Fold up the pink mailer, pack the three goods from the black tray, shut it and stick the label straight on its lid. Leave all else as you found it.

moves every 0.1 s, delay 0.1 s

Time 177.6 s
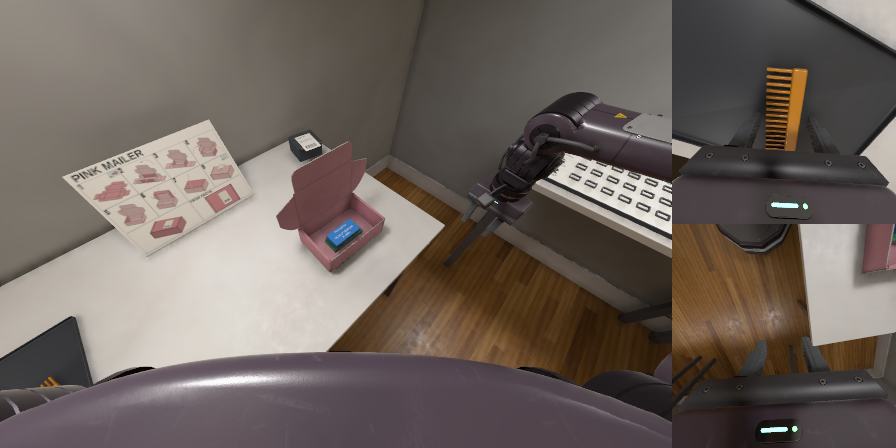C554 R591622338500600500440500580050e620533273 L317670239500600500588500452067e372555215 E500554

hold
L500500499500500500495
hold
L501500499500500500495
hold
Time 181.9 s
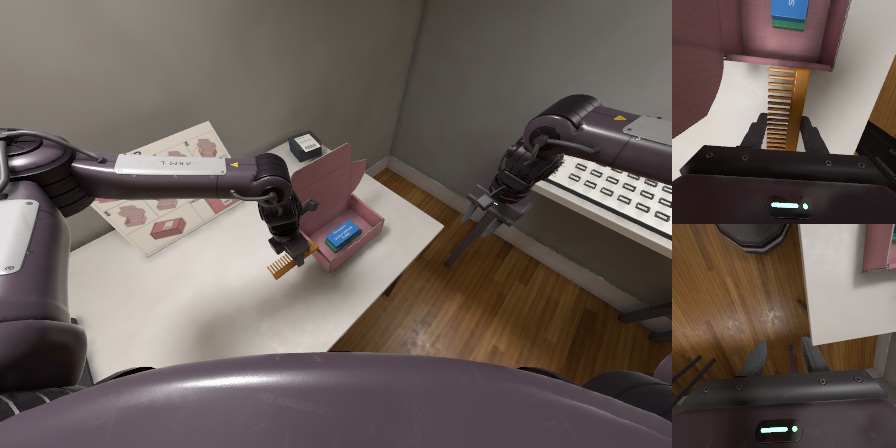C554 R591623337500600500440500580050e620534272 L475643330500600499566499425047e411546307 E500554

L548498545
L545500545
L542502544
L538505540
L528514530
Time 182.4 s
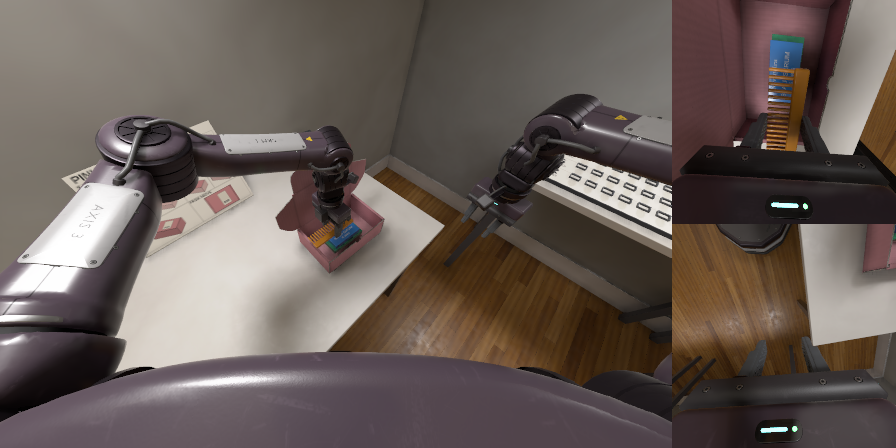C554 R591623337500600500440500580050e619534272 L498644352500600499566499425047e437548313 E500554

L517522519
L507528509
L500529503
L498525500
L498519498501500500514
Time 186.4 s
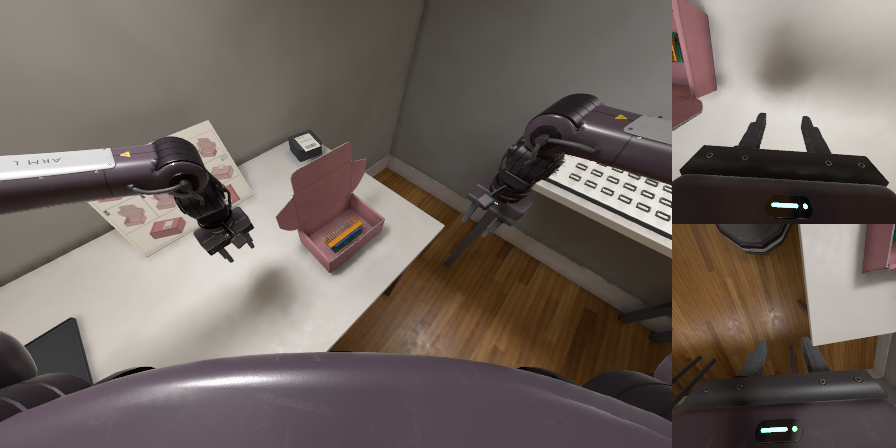C554 R591622337500600500440500580050e620534272 L433632325500600500420500440050e382535281 E500554

hold
hold
hold
hold
hold
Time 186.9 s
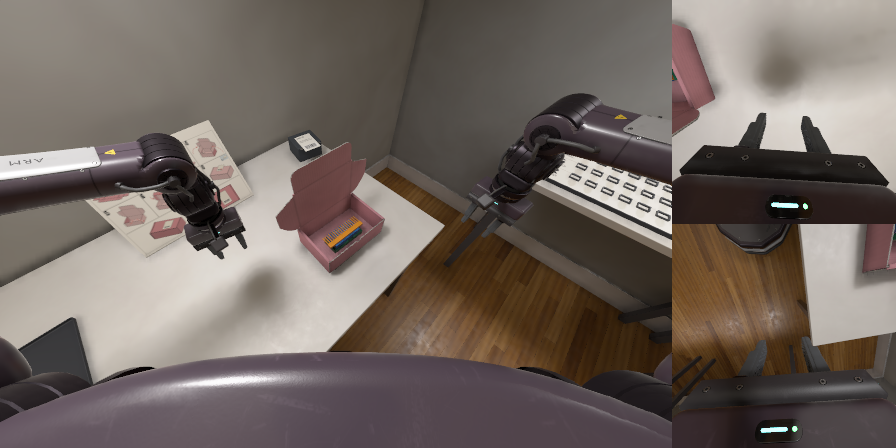C554 R591622337500600500440500580050e620534272 L431632325500600500413500450050e380535279 E500554

L501500499
hold
hold
L500499499
hold
B500499501
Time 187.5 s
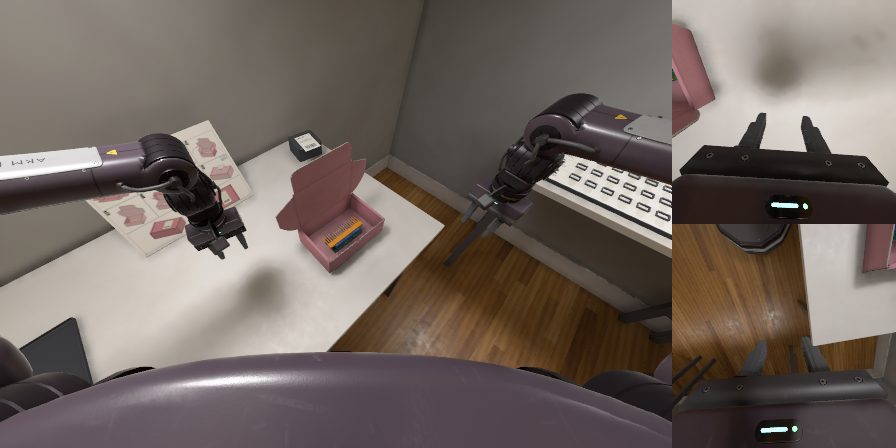C554 R591622337500600500440500580050e620534272 L431632325500600500413500450050e380535279 E500554

B502494507
B504485516
B506476525
B508468533
B510462540
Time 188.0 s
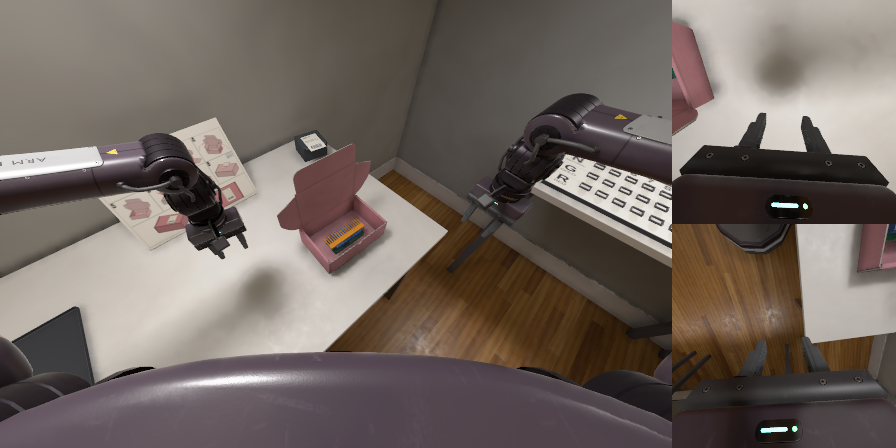C554 R592622337500600500440500580050e621534272 L432632326500600500413500450050e382535280 E500554

B512455548
B514450554
B516446559
B517443562
B518441565
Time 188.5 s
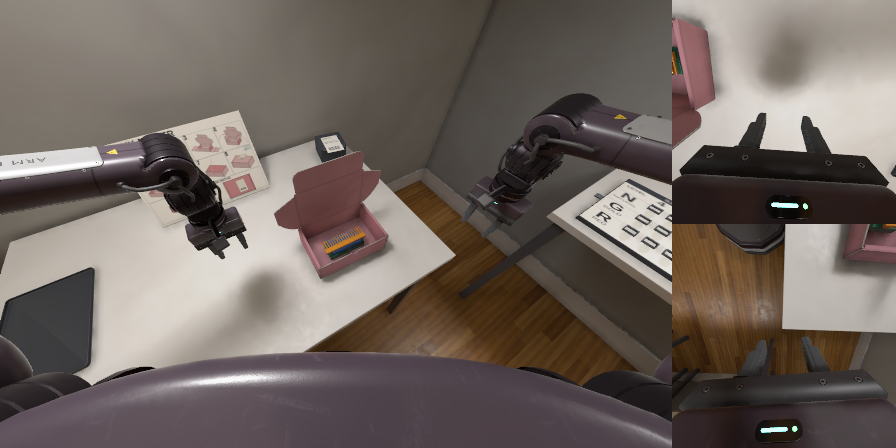C554 R591622338500600500440500580050e620534273 L431632326500600500413500450050e381535280 E500554

B519440566
B518440565
B517441564
B517443562
B516447558
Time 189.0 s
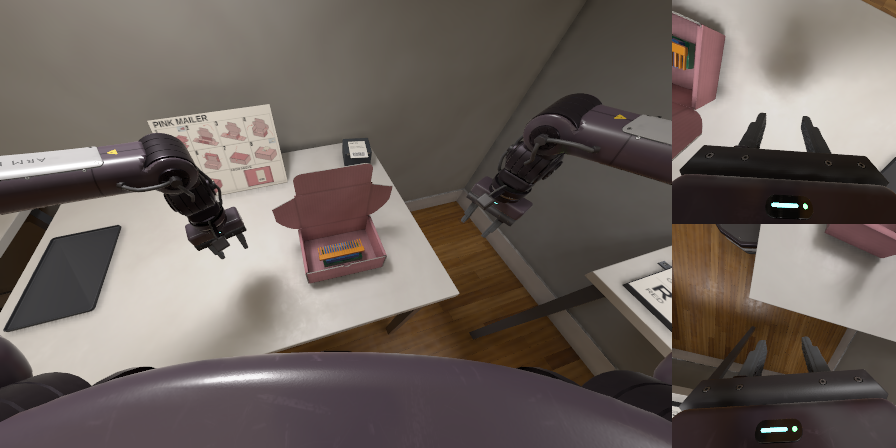C554 R591622337500600500440500580050e619534273 L431632325500600500413500450050e380535279 E500554

B514452552
B512457546
B510464539
B507472531
B505479523
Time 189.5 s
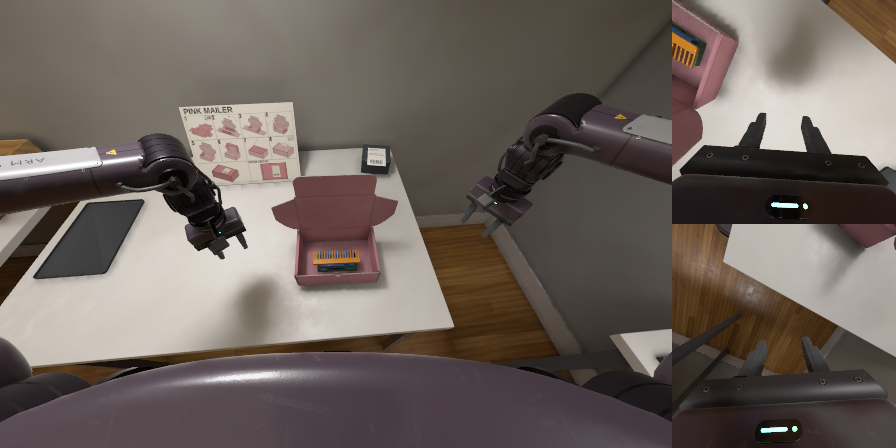C554 R591622337500600499440500580050e619534272 L430632325500600500413499450050e379535278 E500554

B503487514
hold
hold
hold
hold
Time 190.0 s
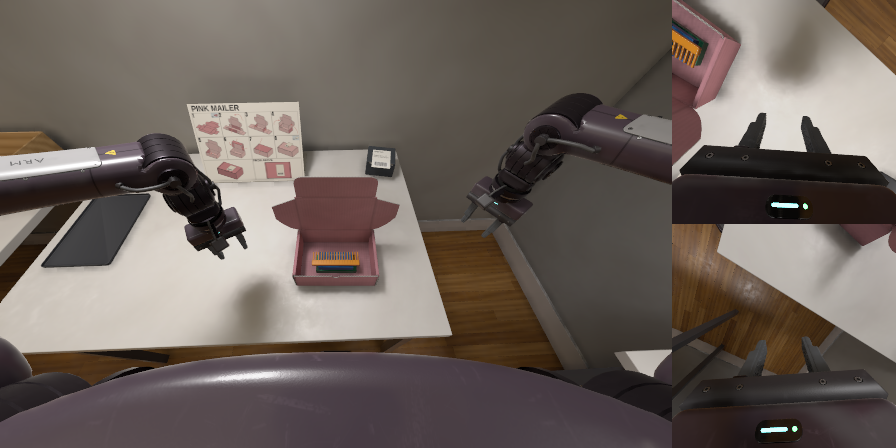C554 R591622337500600500440500580050e620534272 L431632325500600500413500450050e381535279 E500554

hold
R498499500500497500500 L503497501500504500500
R484495502500480500500 L511486511500522500500
R469490504500462500500 L519475522500542500500
R462488506500454500500 L523470527500551500500e526478524
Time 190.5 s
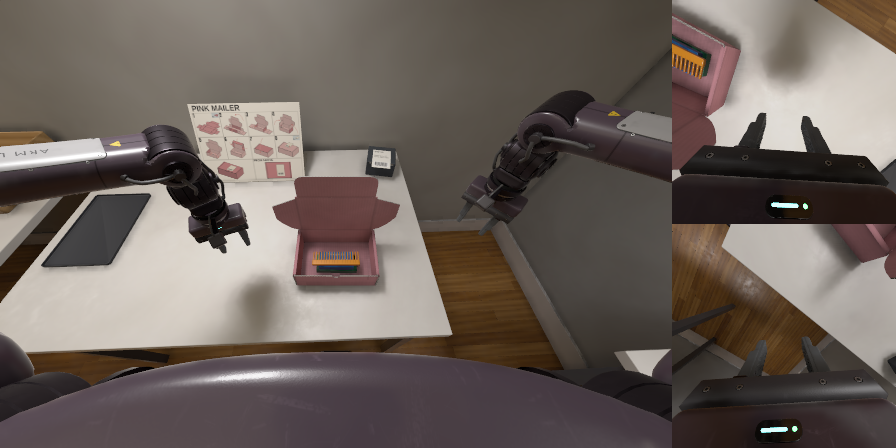C554 R586621338500600500425500566050e619533274 L434628329500600500404500471050e382534281 E500554

R461488506500453500500 L524469528500553500500e529475522
R461487506500453500500e479483521 L524470527500553499500e529477519
R462487505500453501500e477483520 L524474526501552499500e528481517
R462487505500452501500e476484520 L523482525502552497500e526486515
R462488506500452500500e474486519 L522492525502553496500e524491514
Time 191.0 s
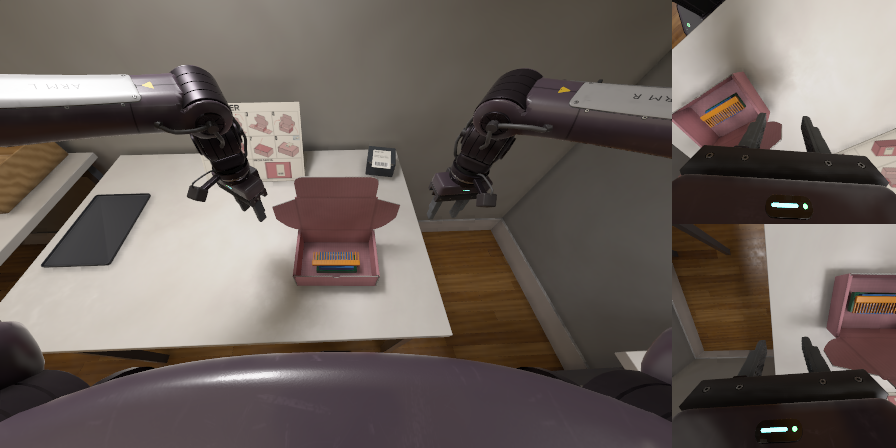C554 R563614342500600499404500472050e606523286 L449612346502600500431501572050e399520293 E500554

R463490509501453501500e474488518 L521501524503552494500e522496514
R466493511501453502500e475490516 L519507521503549493500e518504514
R471498514501453504500e477493515 L511506512502531495500e510507510
R476502517501454505500 L504502503
R480506519502454506500e482507516
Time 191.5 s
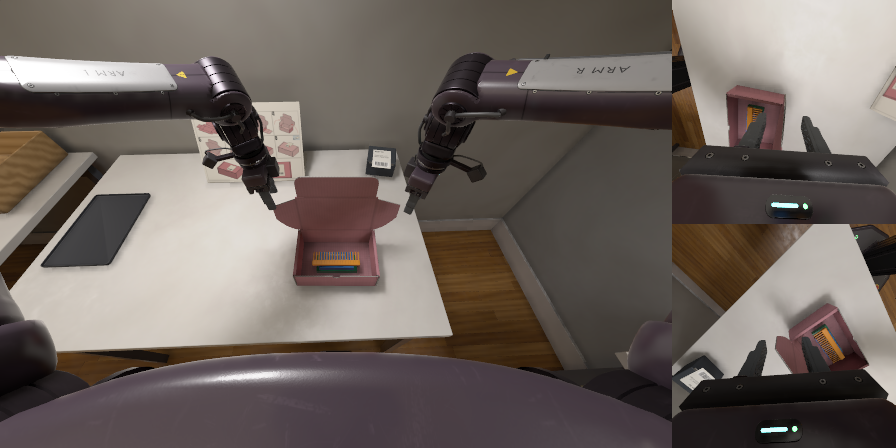C554 R546612350496600500461498408050e594518293 L457614354511599500491501600050e406520297 E500554

R483507519502456506500e484511516
R490505513501473504500
R497501504501490502500 L500499499
R500500499
hold
